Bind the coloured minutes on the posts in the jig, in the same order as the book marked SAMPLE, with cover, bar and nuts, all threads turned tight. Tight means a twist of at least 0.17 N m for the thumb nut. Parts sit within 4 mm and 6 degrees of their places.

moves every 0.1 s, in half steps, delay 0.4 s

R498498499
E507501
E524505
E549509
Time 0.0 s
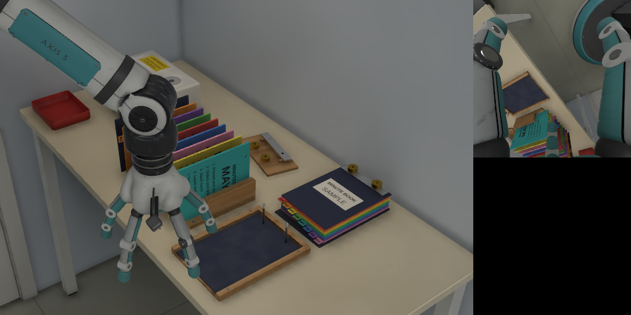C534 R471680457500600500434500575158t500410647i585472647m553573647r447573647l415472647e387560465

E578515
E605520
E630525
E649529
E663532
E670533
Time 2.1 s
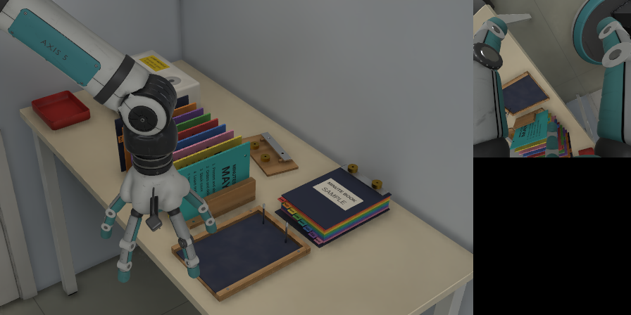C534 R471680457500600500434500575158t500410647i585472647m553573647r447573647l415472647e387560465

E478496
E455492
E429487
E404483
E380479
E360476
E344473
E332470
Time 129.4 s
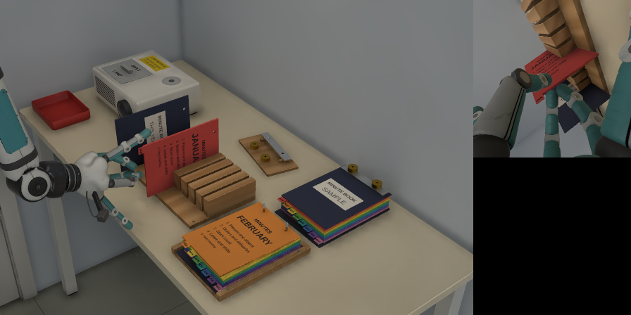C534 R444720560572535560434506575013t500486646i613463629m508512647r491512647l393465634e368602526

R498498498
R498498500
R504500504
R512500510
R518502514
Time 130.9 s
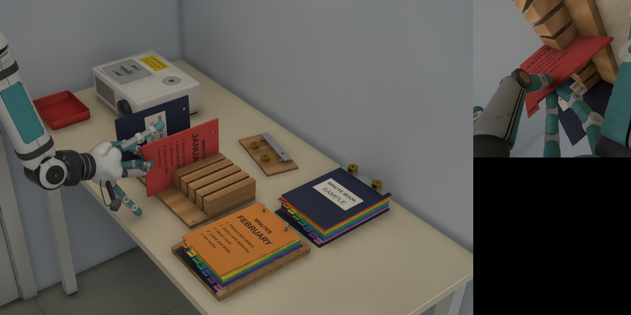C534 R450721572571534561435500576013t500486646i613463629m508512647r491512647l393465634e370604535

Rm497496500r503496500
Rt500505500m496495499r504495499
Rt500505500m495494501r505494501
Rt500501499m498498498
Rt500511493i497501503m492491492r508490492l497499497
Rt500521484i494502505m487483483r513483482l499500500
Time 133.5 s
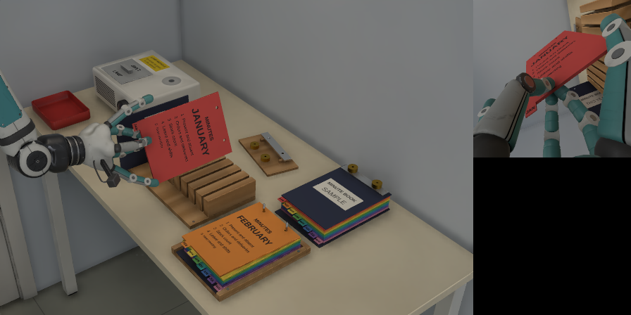C534 R453695553580521557440535572001t500492645i589471645m505507646r494507647l410471645e360591526

R535506453468502477500
R535508453469504475500
R533510455469504475500t499526480m484477479r515480483
R531514457470504477500
R529520459470504477500
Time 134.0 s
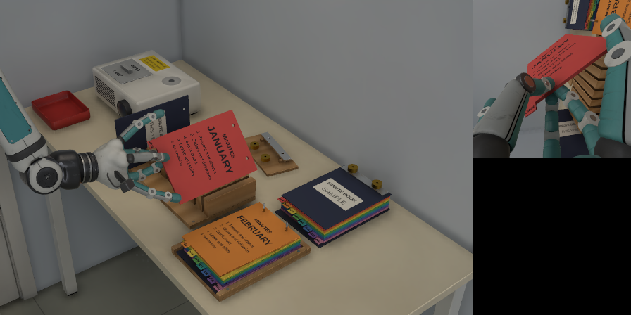C534 R465698539586519548454569555001t500492645i589471645m505507646r494507647l411471645e363597521

R525532465468502477500
R521540470468502477500
R515548476468504477500
R512554478468504477500t499527479r515481484
R512556480470504477500
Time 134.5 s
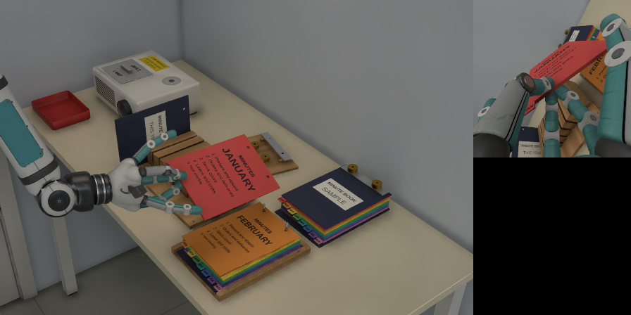C534 R475702526590513540472590533001t500492645i589471645m505506646r494507647l411471645e368606517

R510552480474502479500
R506540484478502484500
R504528490484502488500
R502512496492502492500t499527478r514482484
hold
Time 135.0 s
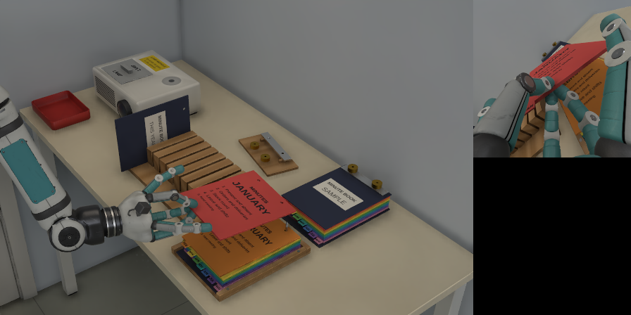C534 R480716520593506535492600504001t500492646i589471645m505506646r494507647l411471645e373624513

hold
hold
R496506502502502500500t499527478m484477479r514482485
R496514502502504500500t499527478
R496510502502504498500t499527478r514483485
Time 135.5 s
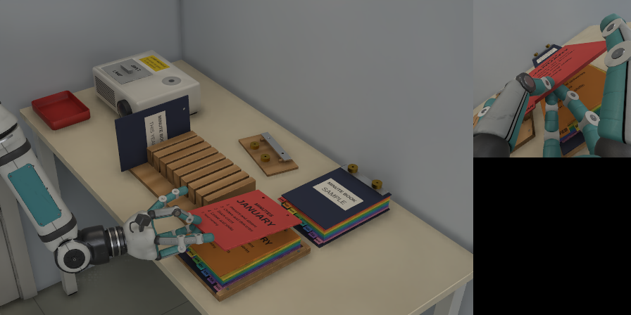C534 R482723517594502534501600492001t500492645i589471645m505506646r494507647l411471645e374634512

Rt499528478
Rt499528478
Rt499528478r513483486
Rt499528478
Rt498528478
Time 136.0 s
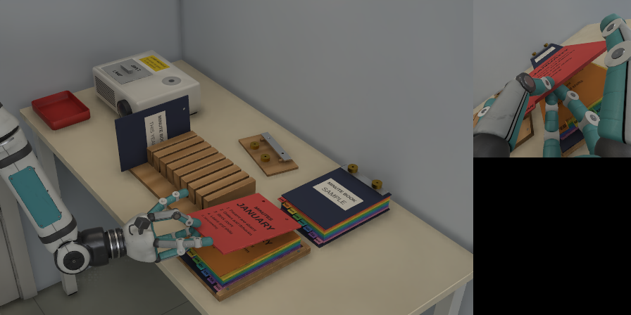C534 R482725517595501532501600493001t500492645i589471645m505506646r494507647l411471645e375635513

Rt498528477m484476478
Rt498528477
R500496498t498528477
R500500498t498528477
R498506500t498528477
R496510500t498528477r513484487
R496510500t498528477
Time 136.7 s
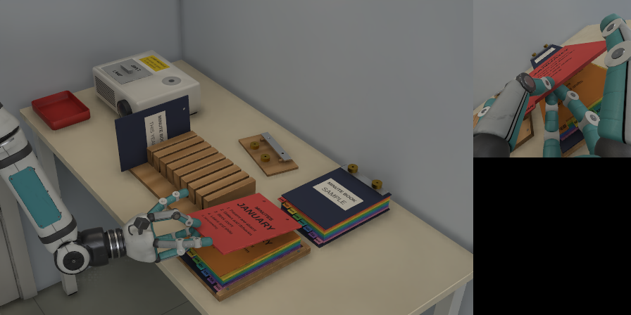C534 R482725517595501531501600493001t500492645i589471645m505506646r494507647l411471645e375635513

R498508500t498528477
R498506500t498528477
Rt498528477r512484487
Rt498528477
R498498500t498528477
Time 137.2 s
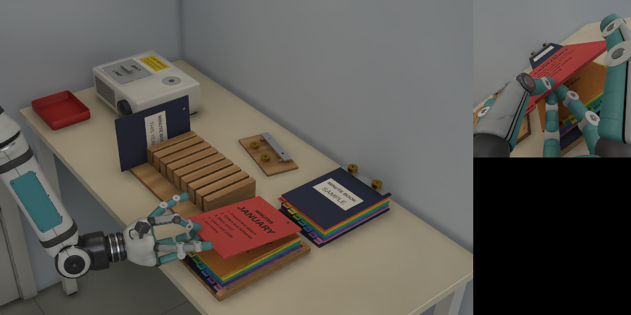C534 R482728517595501532501600493001t500492645i589471645m505506646r494507647l411471645e375638513

Rt498528477
Rt498528477
R498498502500500500500t498528477
R498500502t498528477r512484488
R498500500498500502500t498528477
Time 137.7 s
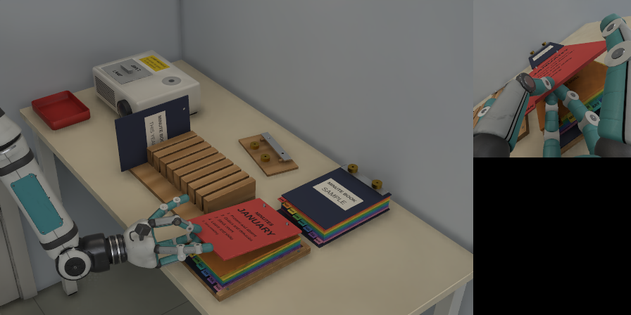C534 R482729517595501531501600493001t500492645i589471645m505507646r494507647l411471645e375639513

R498500500496500504500t498528476m484476477
R498498500494500506500t498528476
R498500500492500510500t498528476
R498500500490500514500t498528477
R496502500488500518500t498528477m484475477r512485488
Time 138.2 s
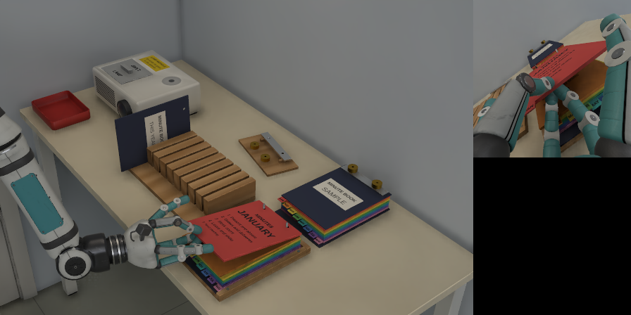C534 R482730517595503531499600492001t500492645i589471645m505507646r494507648l411471645e375639513

R496502500486500520500t497528477
R498500500486500520500t497528477
R498498502486500518500t497527477
R498498502488500516500t497527478m485473476r513485487
Rt497526478
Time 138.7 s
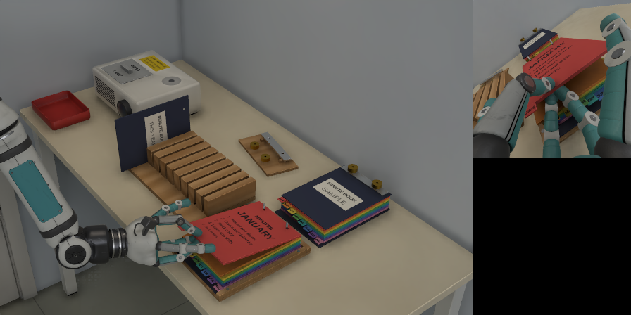C534 R482731517594518531487598483001t500492645i589471645m504507646r493507648l411471645e375633513

R498498500t497526479m485472475r514484487
Rt497526479
R498498500498500500500t497526479
R498496500t497526479
Rt497526479r514485487
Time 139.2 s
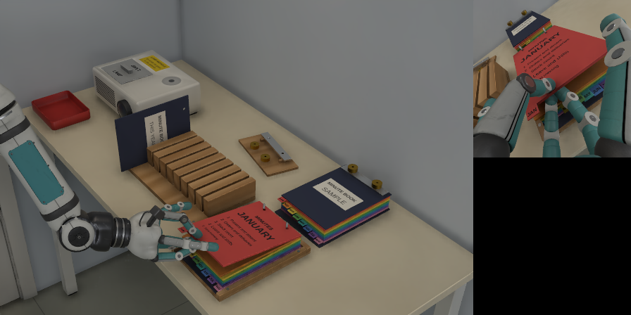C534 R482732517590532528475593474001t500494644i589471645m504508647r493507648l411471645e374625515

Rt497520485m488478483r511488491
Rt499507495m496492495r504496497
Rt500499500m500500499r499500500
Rm500500499
Rm500500499r500500499
Rt500500499m501500499r501500499
Rt500497500i502499499m502501500r499502499l498499499
Rt500496500m502501500r499503499
hold
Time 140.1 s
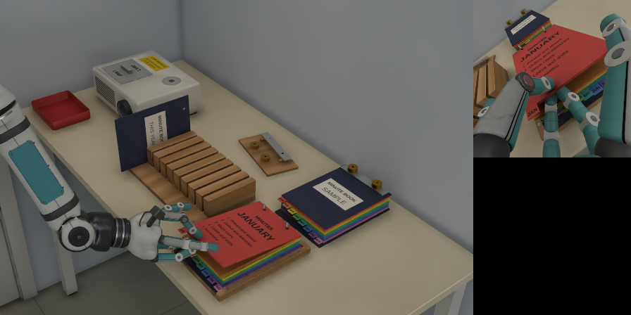C534 R482732517590533528475593473006t500492645i589471645m505511647r491509649l411471645e374625515

Rt500499500
R494500500t500502500r498504501
R484498492
R474494483t500502500r498505502
R466478477
R463460475502500500500
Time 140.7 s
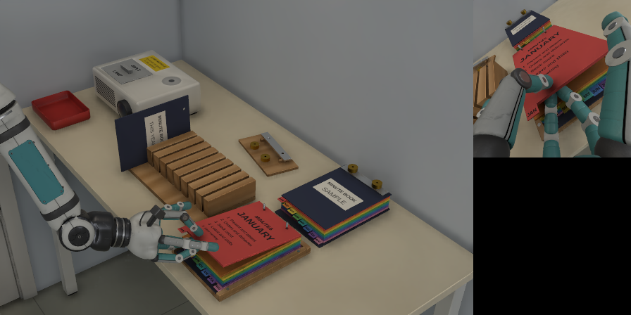C534 R482732517590533528475593473009t500488644i590470644m507512647r491509646l410470644e374625515

R460450481510502504500i504499498l496499498
R460454489520502510500t500498501i512496493m501500500r501499499l489497494
R468468503528502515500t500497502i513496492l487496492
R478486514532502517500t500496502i513496491r502498499l485495490
R482494520532502517500i510497492l488496491
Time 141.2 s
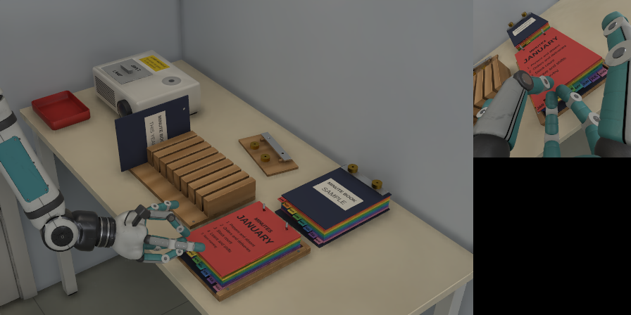C534 R474727512590533528474593475011t500490644i590470644m507512647r489513648l409470644e371619512

R484494518532504517500i508498494l491497493
R482494518534504517500
R482494520534504517500i503499498l497499498
R482494520534502517500i503499498
R482494520534502517500
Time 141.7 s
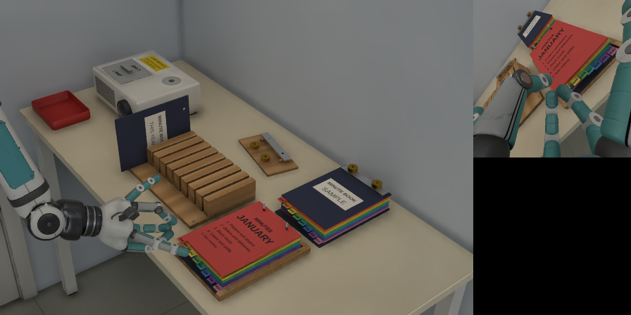C534 R468721514586537535460592501012t500486647i607465634m508512647r491512647l391465633e367610511

R482494518534504517500
R482494518534504517500
R482494518532502517500
R482494522532502517500
R477496530534504519500
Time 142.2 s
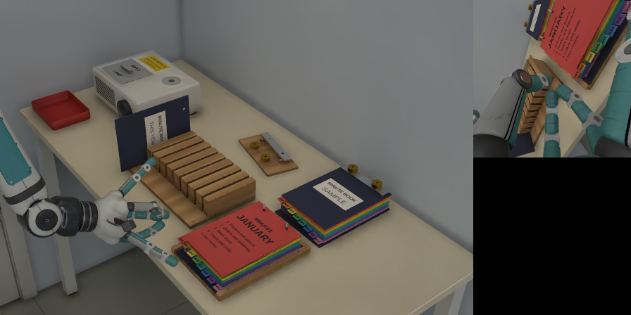C534 R463721520581538544447579530012t500486647i613464629m508512647r491511647l387463629e366608510

R469496541534504519500
R461496561532504517500
R454498579528504517500
R450498589524504517500
R448498593520504514500
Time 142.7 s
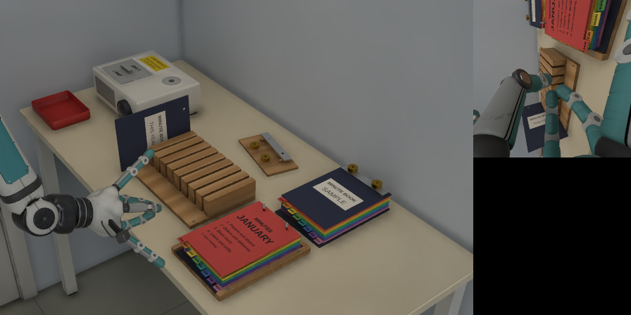C534 R459720525577537552438559552012t500486647i613464629m508512647r491511647l387463629e366607510

R448498595518504512500
R448498595516504512500
R446498593516504512500
R448498593516504512500
R448500593516504512500
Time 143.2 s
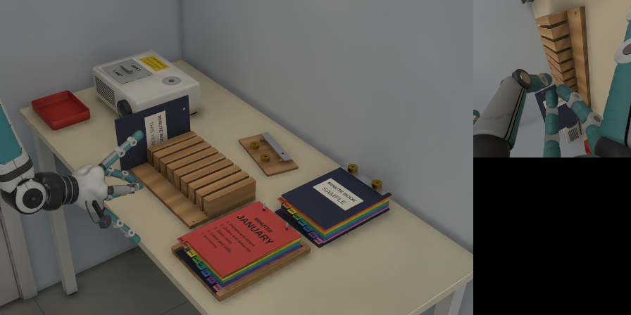C534 R447720546574535557433534566012t500486647i613464629m508512647r491511647l387463629e366602520

R448500593518504512500
R450498589516504510500
R454498581514504510500
R465498563512502508500
R475498545508502506500
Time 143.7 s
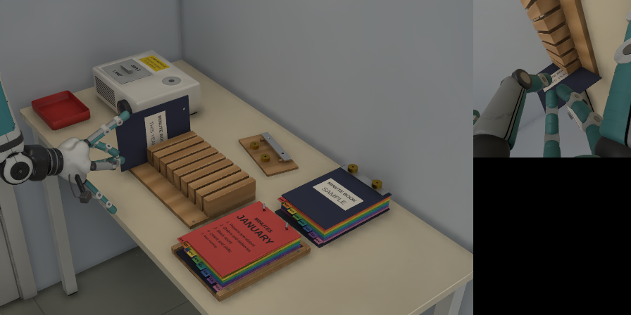C534 R433720572573535559433515573012t500486647i613464629m508512647r491511647l387463629e367598536

R485500524
hold
R498498498
hold
R500498500
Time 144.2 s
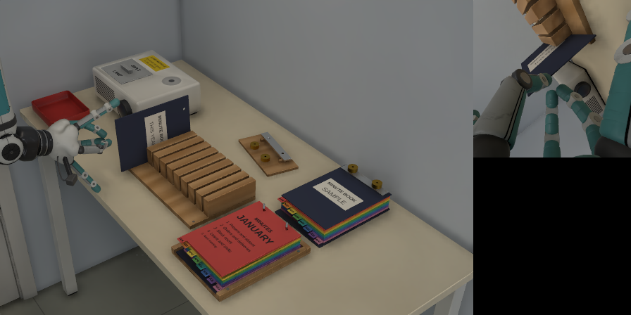C534 R422720592572535561435500576012t500486647i613464629m508512647r491511647l387463629e365597551

R506500504502498500500
R514502508
R520502512
R522502514
R520500514
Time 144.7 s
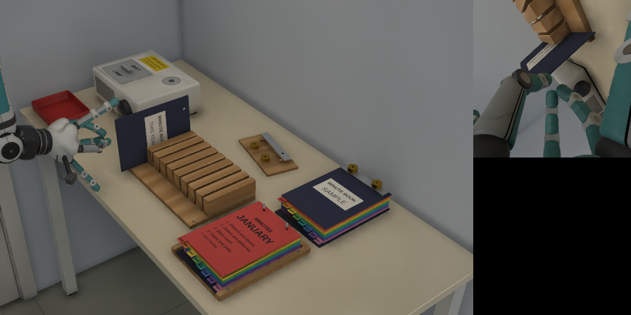C534 R422720592572534561435500576012t500486647i613464629m508512647r491511647l387463629e365597552

R516500514
R516498512
R514498508
R508498504
hold
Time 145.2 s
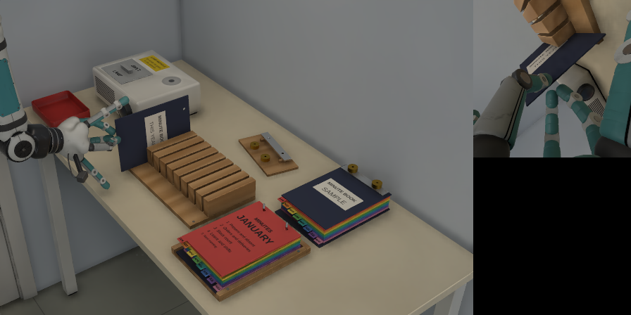C534 R428721596571534562435500576012t500486647i613464629m508512647r491511647l387463629e366599554

hold
Rt500502500m499498500r502498500
Rt500505500m497495500r504495500
Rt500505500
Rt500505500m497495500r504494500
R496496498t500505500m495494501r505494501
R490482494t500505497m494492498r507493498
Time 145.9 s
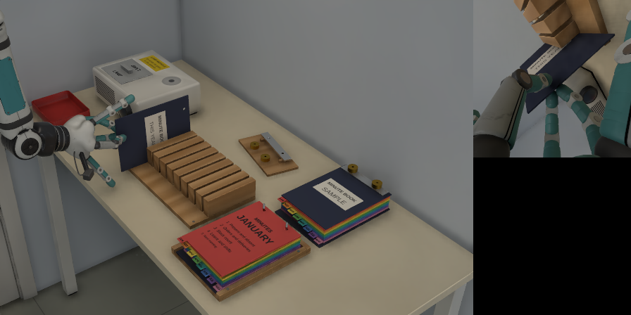C534 R430721598571534562435500576012t500486647i613464629m508512647r491511647l387463629e366600555

R482466488t500516488i497501503m489487488r511487487l503501502
R476456481t500526479i494502505m484480478r516479477l506502505
R474452479t500528477i493502506m483479476r517479476l506502505
R476450481t500527479i494502505m483478479r518478478l506502505
R476446483502500498500t500525480i494502505r517478479l506502505
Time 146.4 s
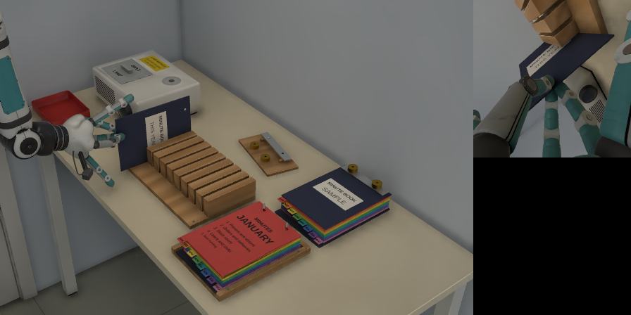C534 R429720598571534562435500576002t500491648i613464629m507507650r494507651l387463629e365598555

R482434488508500490500i494502505l506502505
R494424490510500482500i494502504m483478480l506502504
R521436472501500476500l506502504
R545458453491500474500l506502504
R557484433481500476500i496501502l506502504
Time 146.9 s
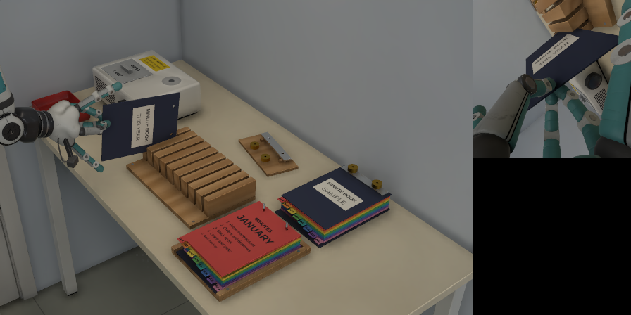C534 R424709593571534561435500576000t500494645i606466635m506506647r495506647l395466635e357586551

R560500423470500477500i494502503
R560506419468502479500i494502503l502501501
R560506419468504479500i495502503r517478480
R560508419468504479500i495501502
R560508419466504481500i496501502l501500500
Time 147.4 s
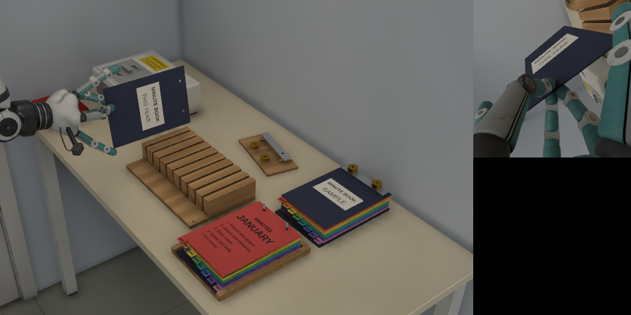C534 R431694583576522561436516575000t500494645i598468641m506506647r495506647l404469642e354582544

R560508419466502481500
R560508421468502479500t500525480l502501501
R560508421468504479500l503501501
R560508421468504481500
R558506421466504481500
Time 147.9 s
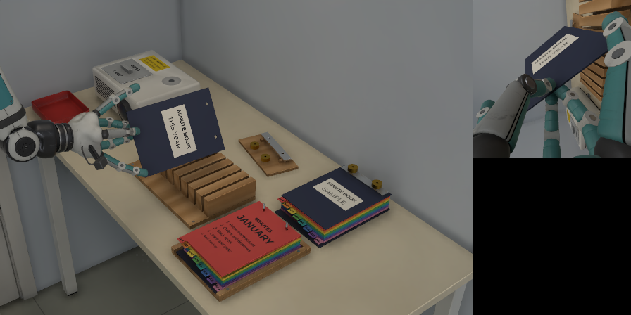C534 R448696561582524552443549566000t500494645i590471645m506506647r495506647l406470643e358587533

R556510421466504479500
R552514429468502479500
R545522439468502479500
R537530449468504479500
R529540459468504479500
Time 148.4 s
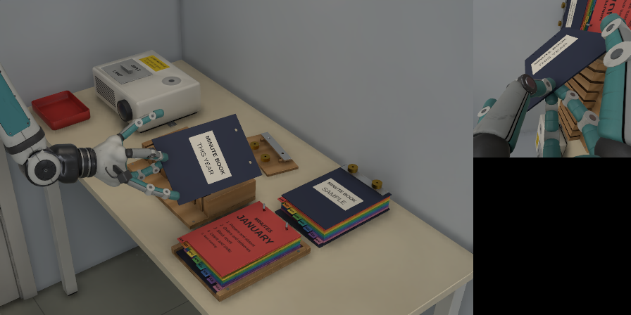C534 R463699542586524544454574550000t500494645i589471645m506506647r495506647l410471645e363595524

R521548468466504479500
R515554476466504481500
R512554480470504481500
R510550484472502481500
R506540486478502486500
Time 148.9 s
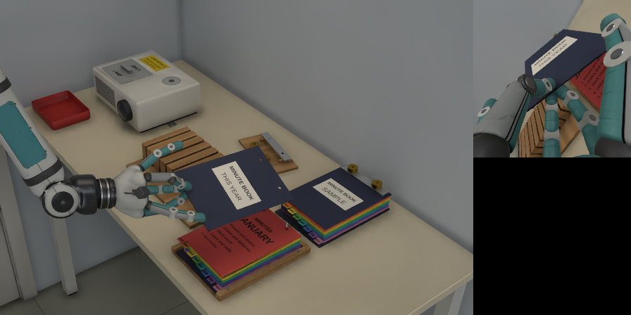C534 R477707523592519535472594522000t500494645i589471645m506506647r495506647l410471645e369608517

R504526490484502490500
R502512494
hold
hold
hold
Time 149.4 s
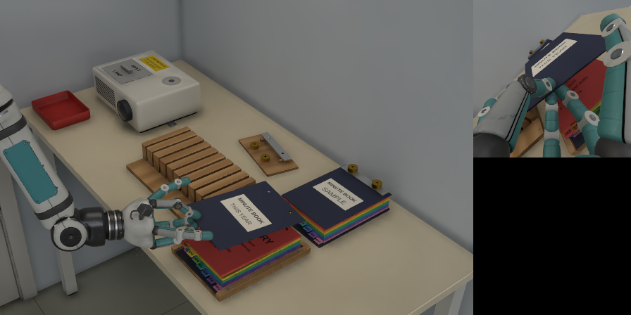C534 R481721518595513529488599496000t500494645i589471645m506506647r495506647l410471645e374624515

hold
R498496502498500498500
R498496502498498500500
R496498500498492504500
R496498498496490504500
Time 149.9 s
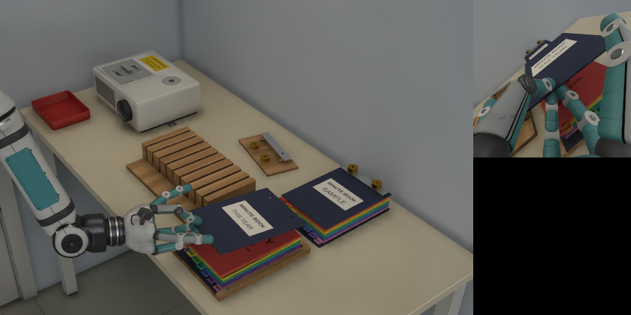C534 R482723517595512528490599493000t500494645i589471645m506506647r495506647l410471645e374627515

R496498498496490504500
R496502498498492504500t500526479m484478481l501500500
R498508498
R498510500500498500500
hold
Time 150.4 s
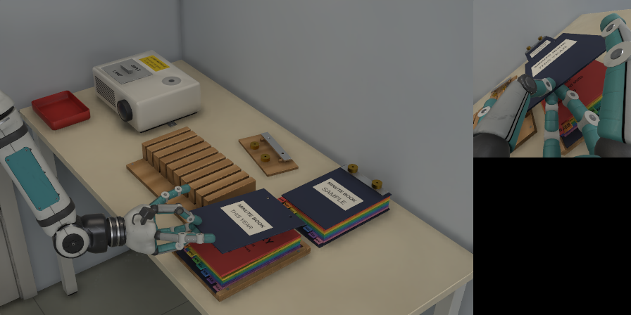C534 R482723517594514531489599491000t500494645i589471645m506506647r495506647l410471645e374626513

hold
hold
R496500502500500500500
R496502500
R496506500500502500500
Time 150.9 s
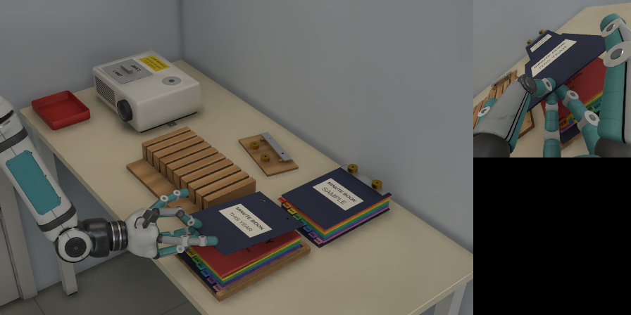C534 R482725517592516535487598489000t500494645i589471645m506506647r495506647l411471645e374628512

R496506500
R496508502
R498508500
R498510500
R498508500
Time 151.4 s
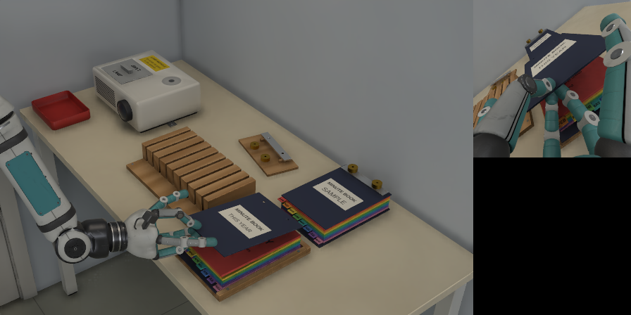C534 R482726517592517535486598489000t500494645i589471645m506506647r495506647l411471645e374628512

hold
Rr517479481
hold
hold
R498498500
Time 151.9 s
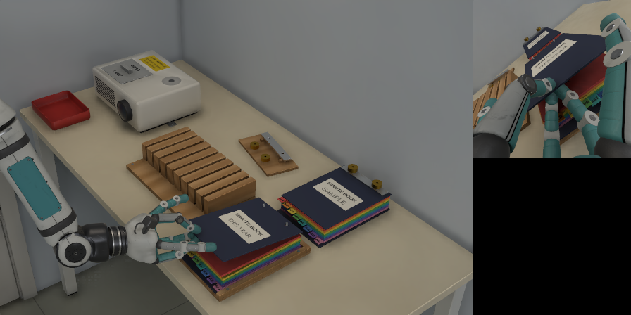C534 R481729517592517534486598489000t500494645i589471645m506506647r495506647l411471645e374631512

R498500500498500500500
R498500500498500502500
R498500500
R498500500498500504500
R496500500496500506500
